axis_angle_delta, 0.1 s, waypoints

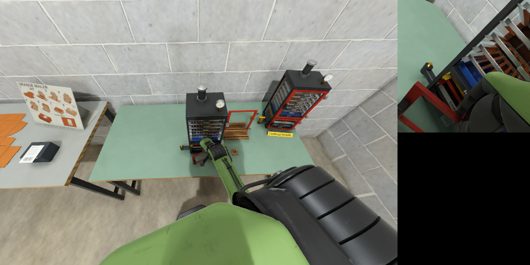R 441 -204 870, 6 -15 -99, 100 9 5, 3, tips 15 39 124, 23 57 126, 6 57 125, -10 38 58. Base. Head -22 55. Camera 117 -27 1587, 53 -21 -82, -37 -93 0

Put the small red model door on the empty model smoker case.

position: 0.0 -0.1 -0.3; rotation: -0.12 -0.29 0.95 0.6; gripper: 0.0; thumb: 0.2 1.9 -0.8; index: -0.2 -1.0 -0.3; middle: -0.1 -0.9 -0.5; ring: 0.0 0.0 0.1
base: 0.0 0.0 0.0
head: -0.4 -0.6
